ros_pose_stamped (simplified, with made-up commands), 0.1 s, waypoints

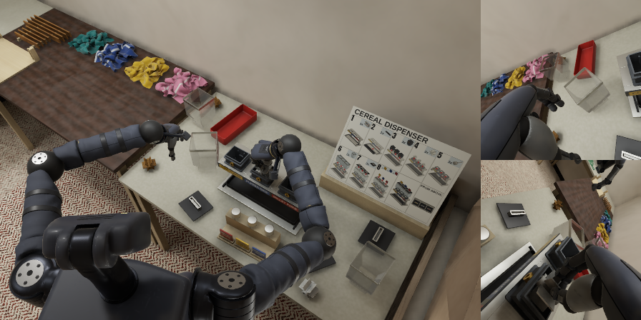R 644 -247 249, 26 -8 -96, 29 96 0, 0, tips 16 40 124, 23 55 125, 8 51 125, -10 43 56, -22 42 51. L 651 69 308, 0 1 -100, -100 3 0, 77, tips 15 -1 124, 24 -92 126, 6 -93 126, -10 -40 66, -22 -39 59. Base. Camera -195 -320 1337, 61 11 -78, 12 -99 -5
right_pose: {position: {x: 0.6444, y: -0.2473, z: 0.2486}, orientation: {x: 0.145, y: 0.980, z: -0.022, w: 0.136}}
right_gripper: {position: 0.0000}
right_thumb: {thumb_x: 0.0157, thumb_y: 0.0397, thumb_z: 0.1240}
right_index: {index_x: 0.0226, index_y: 0.0552, index_z: 0.1245}
right_middle: {middle_x: 0.0076, middle_y: 0.0507, middle_z: 0.1249}
right_ring: {ring_x: -0.0103, ring_y: 0.0432, ring_z: 0.0559}
right_little: {little_x: -0.0221, little_y: 0.0421, little_z: 0.0506}
left_pose: {position: {x: 0.6509, y: 0.0692, z: 0.3080}, orientation: {x: -0.695, y: 0.719, z: 0.000, w: 0.003}}
left_gripper: {position: 0.0766}
left_thumb: {thumb_x: 0.0149, thumb_y: -0.0010, thumb_z: 0.1245}
left_index: {index_x: 0.0237, index_y: -0.0922, index_z: 0.1256}
left_middle: {middle_x: 0.0064, middle_y: -0.0929, middle_z: 0.1255}
left_ring: {ring_x: -0.0097, ring_y: -0.0401, ring_z: 0.0657}
left_little: {little_x: -0.0215, little_y: -0.0393, little_z: 0.0594}
base: {forward: 0.0000, left: 0.0000, turn_left: 0.000}

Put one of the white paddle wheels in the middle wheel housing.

right_pose: {position: {x: 0.6493, y: -0.2496, z: 0.2436}, orientation: {x: 0.147, y: 0.986, z: -0.001, w: 0.080}}
right_thumb: {thumb_x: 0.0155, thumb_y: 0.0551, thumb_z: 0.1179}
right_index: {index_x: 0.0224, index_y: 0.0495, index_z: 0.1221}
right_middle: {middle_x: 0.0046, middle_y: 0.0397, middle_z: 0.1179}
right_ring: {ring_x: -0.0106, ring_y: 0.0427, ring_z: 0.0557}
right_little: {little_x: -0.0217, little_y: 0.0421, little_z: 0.0504}
left_pose: {position: {x: 0.6509, y: 0.0689, z: 0.3082}, orientation: {x: -0.695, y: 0.719, z: 0.000, w: 0.003}}
left_thumb: {thumb_x: 0.0149, thumb_y: -0.0011, thumb_z: 0.1245}
left_index: {index_x: 0.0238, index_y: -0.0920, index_z: 0.1256}
left_middle: {middle_x: 0.0064, middle_y: -0.0927, middle_z: 0.1255}
left_ring: {ring_x: -0.0098, ring_y: -0.0407, ring_z: 0.0649}
left_little: {little_x: -0.0213, little_y: -0.0392, little_z: 0.0588}
base: {forward: -0.0001, left: 0.0000, turn_left: 0.001}
